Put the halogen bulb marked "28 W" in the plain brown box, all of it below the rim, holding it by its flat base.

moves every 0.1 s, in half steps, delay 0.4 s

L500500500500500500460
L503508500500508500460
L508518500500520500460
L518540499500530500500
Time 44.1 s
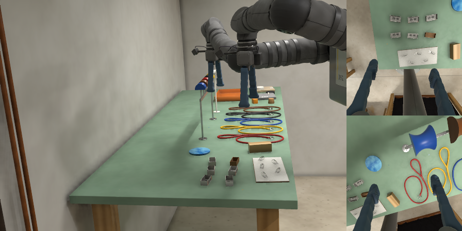C513 R541579704500600500540500592124e558539626 L557572588500600500540500592124e570501506

L530562499500536500460
L542584500500540500460
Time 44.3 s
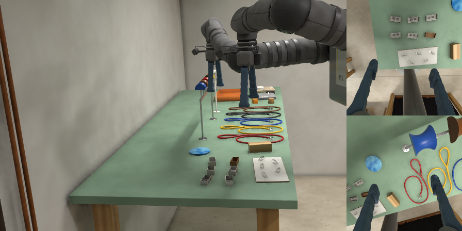C513 R541579704500600500540500592124e558539626 L557572588500600500540500592124e570501506

L551600503500540500460
L558610507500540500460
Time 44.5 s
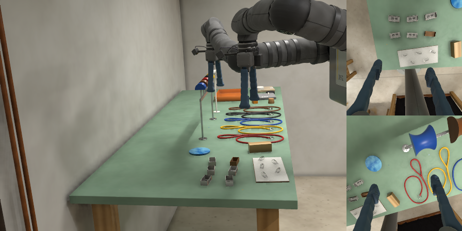C513 R541579704500600500540500592124e558539626 L559575588500600500547500588084e570502506

L561612513500540500460
L562614520500540500466
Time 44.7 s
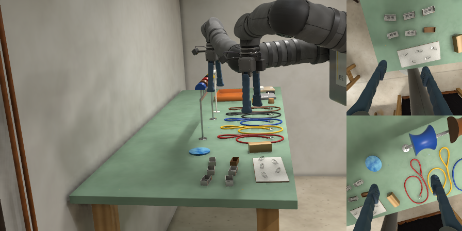C513 R541579704500600500540500592124e558539626 L561579588500600500554500584084e569503506

L561612527501540499500
L558610538501540499500
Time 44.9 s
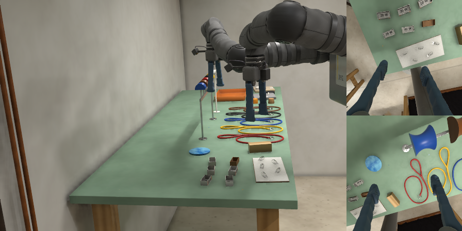C513 R541579704500600500540500592124e558539626 L565587588500600500563500578070e568507506

L555608547501540499500e485570566
L550602555500540500500e489568576
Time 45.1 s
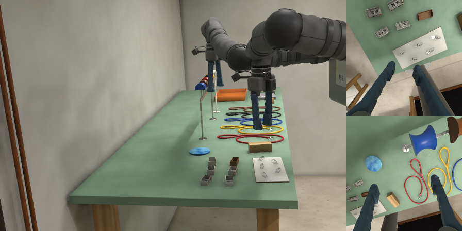C513 R541579704500600500540500592124e558539626 L569596589500600500571501571044e566511508

L542592562501540501500
L534578562501540501500
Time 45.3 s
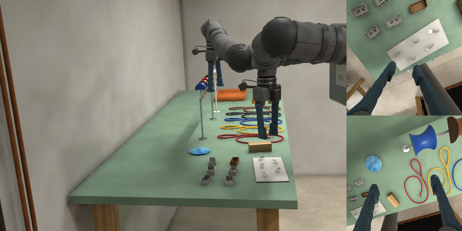C513 R541579704500600500540500592124e557539626 L574605592500600500578500562033e565516511

L524564561501540501500
L517548551501542499500
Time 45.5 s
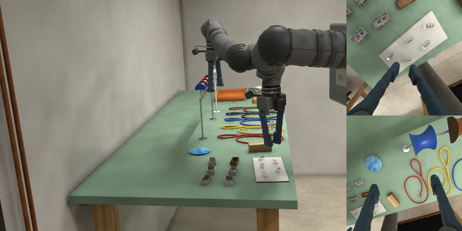C513 R541579704500600500540500592124e557539626 L578614595500600499585500553024e563521516

L510534538500542500500
L506520525501532501500
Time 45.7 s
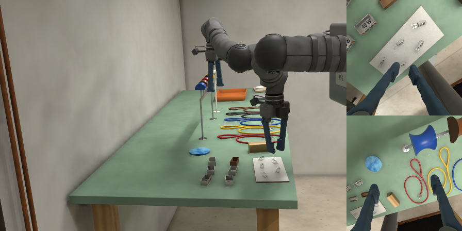C513 R541579704500600500540500592124e558539626 L582621600500600499590500543024e563527523

L503510514501520501500
hold
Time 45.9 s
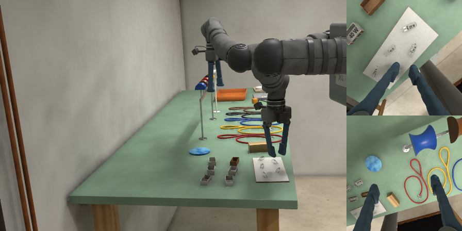C513 R541579704500600500540500592124e558539626 L584626605500600499594500533024e563530529

hold
hold
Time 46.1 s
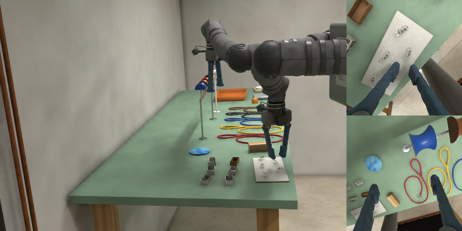C513 R541579704500600500540500592124e558539626 L584629608500600499598500522024e563531533

hold
L500510500
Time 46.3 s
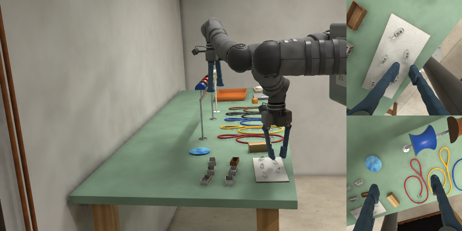C513 R541579704500600500540500592124e557539626 L585630609500600500599500516024e564532535

L500522500
L500530500
L500530500500502500500
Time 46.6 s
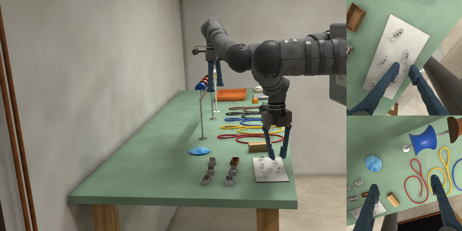C513 R541579704500600500540500592124e557539626 L585630609500600500599500516024e564532535

L500526500
L500522500
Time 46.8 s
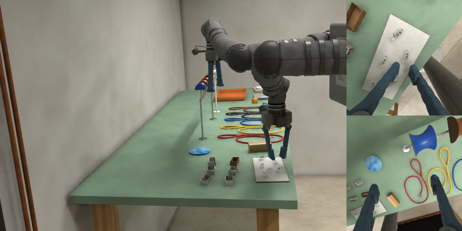C513 R541579704500600500540500592124e558539626 L585630609500600500599500516024e564532535

L500518500
L500514500
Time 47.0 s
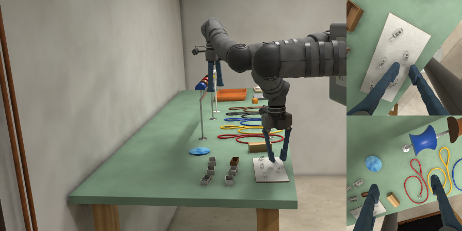C513 R541579704500600500540500592124e558539626 L585633609500600500599500516024e564533536

hold
hold
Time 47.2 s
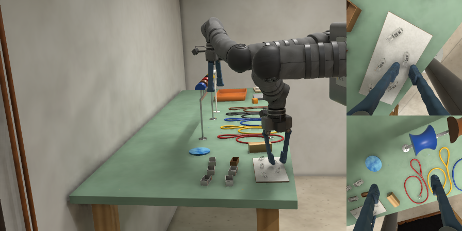C513 R541579704500600500540500592124e558539626 L585635609500600500599500515024e564535536

hold
hold
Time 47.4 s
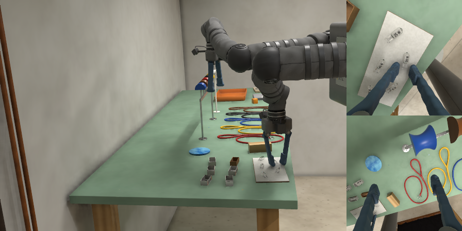C513 R541579704500600500540500592124e558539626 L585636609500600500599500515024e564536536

hold
L500502500500500500485
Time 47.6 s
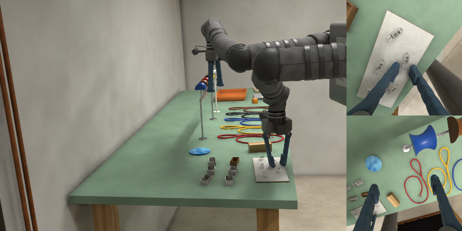C513 R541579704500600500540500592124e558539626 L585637609500600500599500515024e564536537

hold
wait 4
L499498499
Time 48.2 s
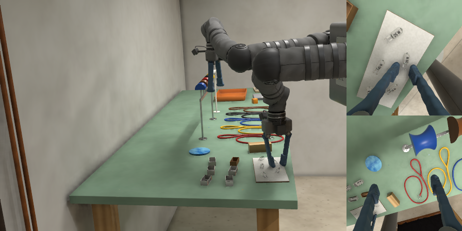C513 R541579704500600500540500592124e557539626 L585637609500600500599500515024e564536537

L497490500
L497480500501498499500
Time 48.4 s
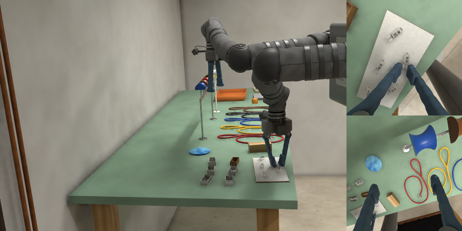C513 R541579704500600500540500592124e558539626 L585637609500600500599500515012e564536537

L496476504510488496500
L494476506520478491500e491520441
L493476507525468489500
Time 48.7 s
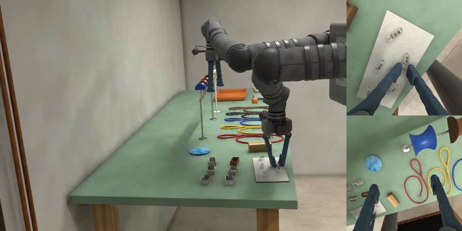C513 R541579704500600500540500592124e558539626 L585637609500600500599500515012e564536536

L490478510527462484500
L489478511525460483500
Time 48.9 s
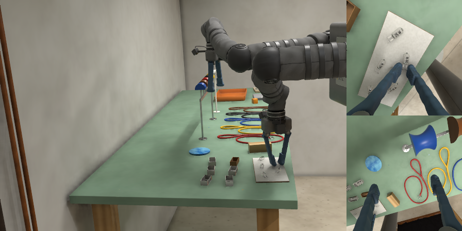C513 R541579704500600500540500592124e558539626 L584635609500600500599500516012e564536536

L484478513525460483500
L482478513523458483500
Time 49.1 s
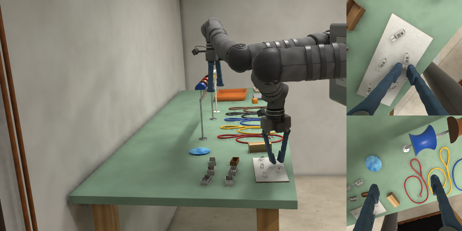C513 R541579704500600500540500592124e557539626 L584633610503600508597495524012e563537529

L479478516521458482500
L477480517518458479500
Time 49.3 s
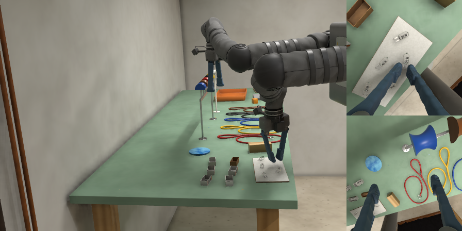C513 R541579704500600500540500592124e557539626 L583632610505599514594491532012e563539526

L475482517517458477500
L472482517517456477500
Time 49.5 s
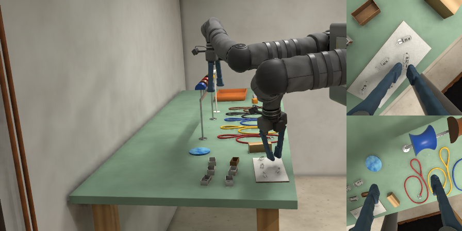C513 R541579704500600500540500592124e557539626 L582630612508597521590484541012e563542521

L470484518514456477500
L467486518513458476500
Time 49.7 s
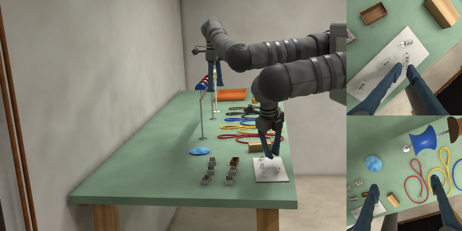C513 R541579704500600500540500592124e557539626 L580628613511595529581475552012e563546514

L467488518511458475500
L467488518510458473500
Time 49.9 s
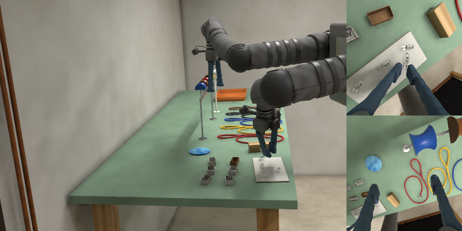C513 R541579704500600500540500592124e557539626 L578627614513594533575470558012e563548512

L466490520510458473500e513544484
L467490521507458473500
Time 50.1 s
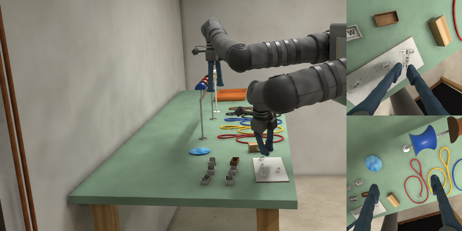C513 R541579704500600500540500592124e557539626 L576625616514591538565463566012e564551509

L466494520507458473500
L469494520506458472500
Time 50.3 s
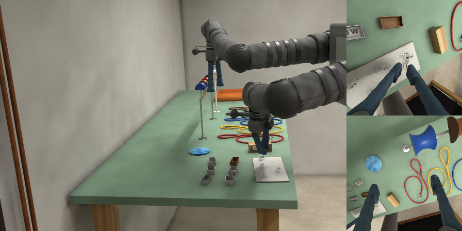C513 R541579704500600500540500592124e558539626 L573624617516589542555456571012e565554507

L467494518504458470500
L467496518504458470500
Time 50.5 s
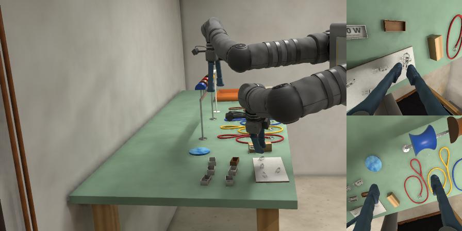C513 R541579704500600500540500592124e558539626 L571624619517587546543451576012e566557506

L467496518501460470500
L469498520501460470500
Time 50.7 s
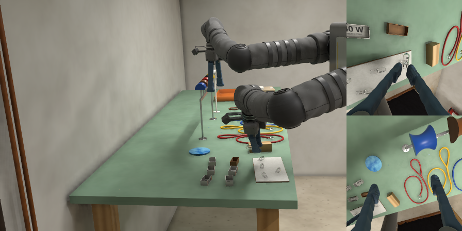C513 R541579704500600500540500592124e558539626 L568623620518585550530447579012e567560505

L466498520500460469500
L467500518499460467500
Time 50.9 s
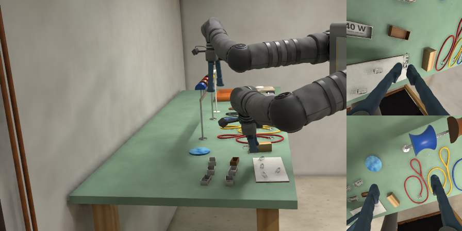C513 R541579704500600500540500592124e558539626 L566622622519583553516444581012e568562505

L469500517497460469500
L470502516497460469500
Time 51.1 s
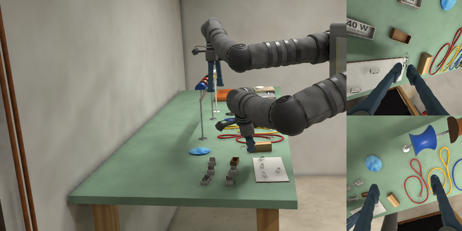C513 R541579704500600500540500592124e557539626 L563622623520581555502443582012e568564506

L473502516497460469500
L475504514496462467500
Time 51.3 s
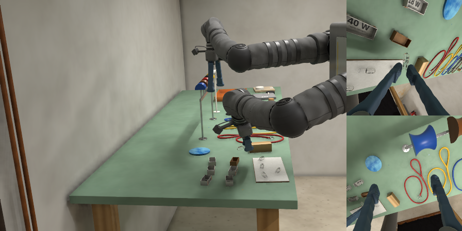C513 R541579704500600500540500592124e557539626 L561622625521579558488444582012e569566507

L475504514494462469500
L477504511493462467500
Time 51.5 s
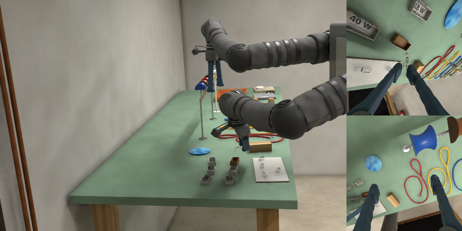C513 R541579704500600500540500592124e557539626 L557622626522577560471447580012e569568508

L480504511493462467500
L484504510493462467500
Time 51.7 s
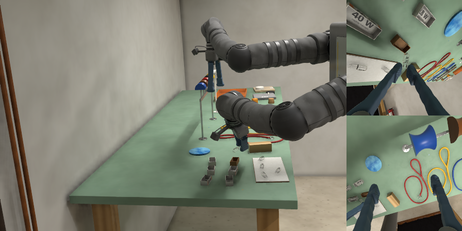C513 R541579704500600500540500592124e557539626 L556622627522576561461450577012e569569509

L484506510493462467500
L487506507491462469500
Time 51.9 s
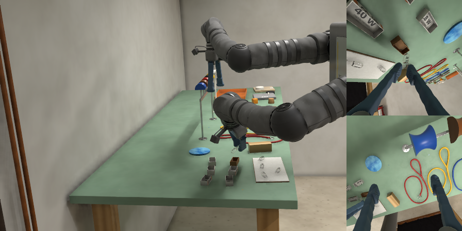C513 R541579704500600500540500592124e557539626 L554623629522575562449455573012e570570510

L489508506490462467500
L492508506490462467500
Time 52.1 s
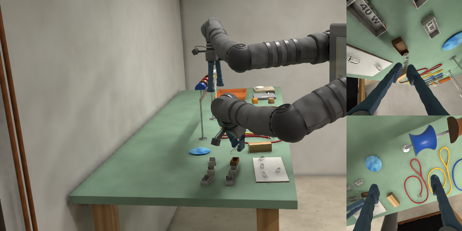C513 R541579704500600500540500592124e557539626 L552623629523575563438462568012e570571511

L493508504490462467500
L494506503490462467500e507514507
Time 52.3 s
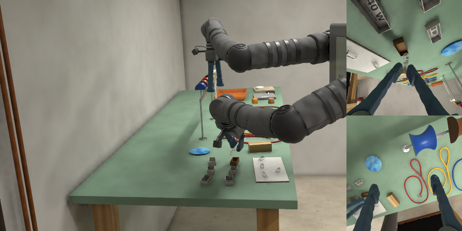C513 R541579704500600500540500592124e557539626 L551624630523574564425471560012e570572513

L499504501489466469500e506514506
L499502501491476477500
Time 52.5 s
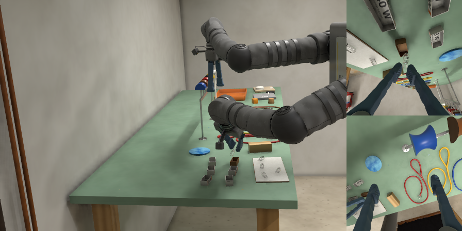C513 R541579704500600500540500592124e557539626 L550624631523574564419478555012e571573513

L500502500496486487500
hold
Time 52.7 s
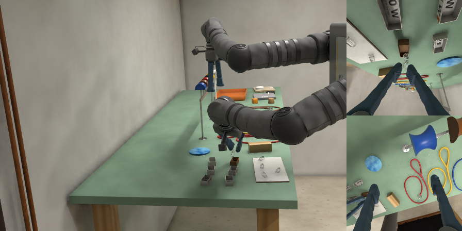C513 R541579704500600500540500592124e557539626 L550625631523573564411489544012e571574514

hold
hold
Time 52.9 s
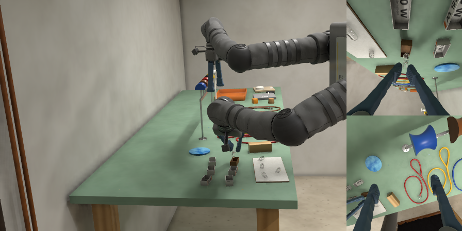C513 R541579704500600500540500592124e557539626 L550625631523573564407498537012e572575514

hold
L500508500
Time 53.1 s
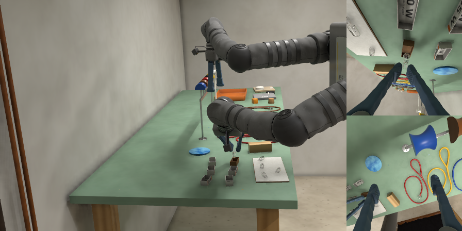C513 R541579704500600500540500592124e557539626 L550625631523573564406500535012e572575515

L499516499500502500500
L500524497
L499526496
L499526496500502500500
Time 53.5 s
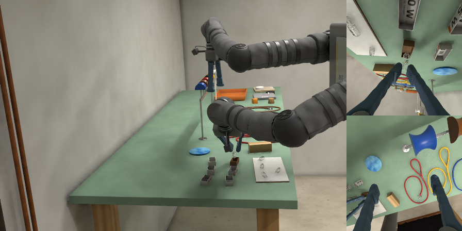C513 R541579704500600500540500592124e558539626 L550625631523573564406500534012e572576514

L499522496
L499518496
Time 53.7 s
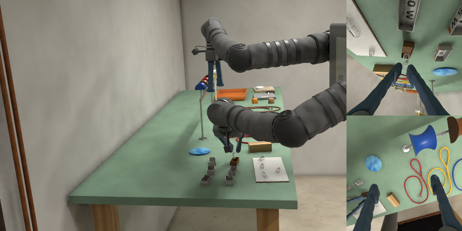C513 R541579704500600500540500592124e558539626 L550626631523573564406500534012e572576514

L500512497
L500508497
